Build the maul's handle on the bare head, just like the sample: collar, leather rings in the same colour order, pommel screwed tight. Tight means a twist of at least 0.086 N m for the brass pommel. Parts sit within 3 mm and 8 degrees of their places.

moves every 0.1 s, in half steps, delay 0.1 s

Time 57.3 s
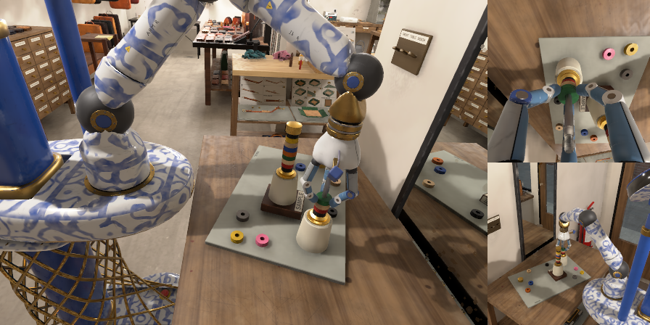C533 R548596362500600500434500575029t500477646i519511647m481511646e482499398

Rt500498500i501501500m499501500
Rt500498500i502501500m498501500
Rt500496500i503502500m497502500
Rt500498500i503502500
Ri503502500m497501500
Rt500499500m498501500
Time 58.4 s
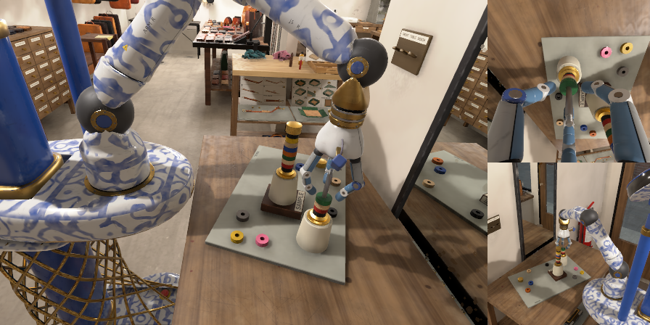C533 R549587364500600500434500575047t500468646i527516647m473516647e480497398

R550480576
R551502594e522526539
R544512606e520528546
R539516608e515526543
R529518609e509524543
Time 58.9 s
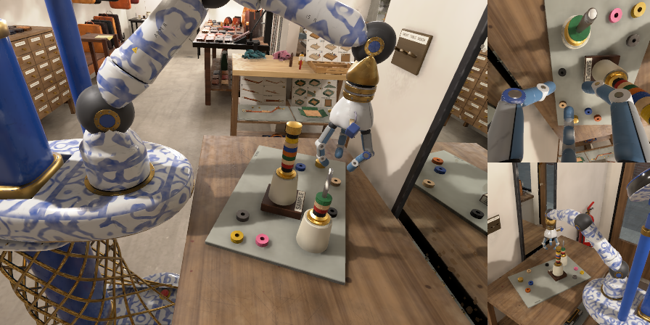C533 R561587389500600499434500575047t500468646i527516647m473516647e485504408

R519522610e505522544
R509524611e499518544
R499526612e495516545
R489530610e489516548
R481532607e485514546
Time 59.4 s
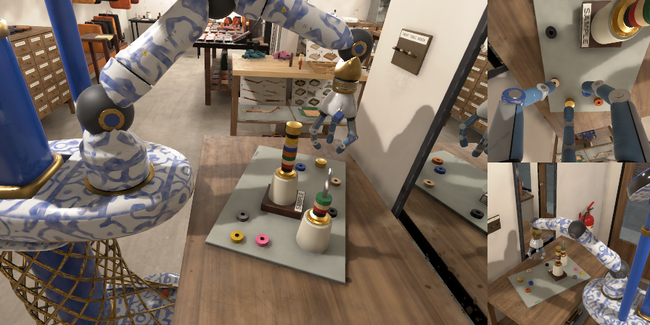C533 R562595422500600500434500575047t500468646i527516647m473516647e484509421

R472536603e482512546
R464540600e479510546
R459548594e477510546
R453554586e477512543
R455562573e481516539
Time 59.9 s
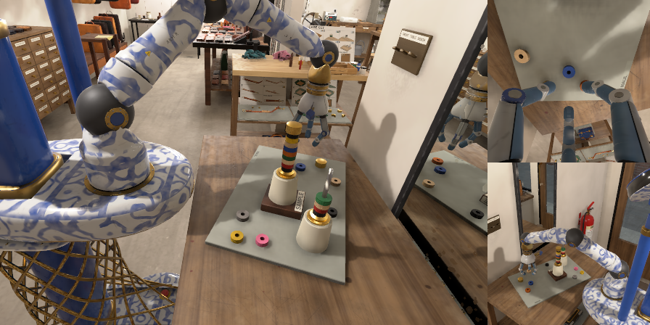C533 R552608448500600500434500575047t500468646i527516647m473516647e478513433

R461566555e487520533
R473558533
R485544516
R494526505
hold
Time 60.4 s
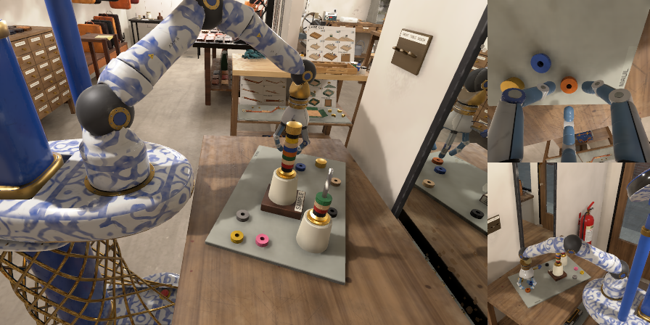C533 R547620455500600500434500575047t500468646i527516647m473516647e477517439

hold
hold
hold
R501518499
R501534499
R501536499
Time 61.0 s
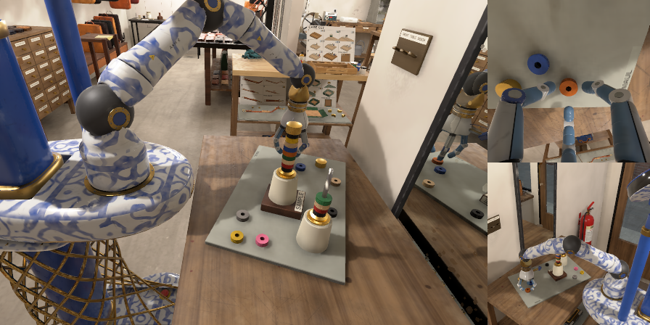C533 R547625454500600500434500575047t500468646i527516647m473516647e478519439

R500528500t500502501i497498500m503498500
R497516500t500504501i495497500m504497500
Rt500504500m504497500
Rt500506500i495497500m505497500
Rt500506500i495497500m505498500
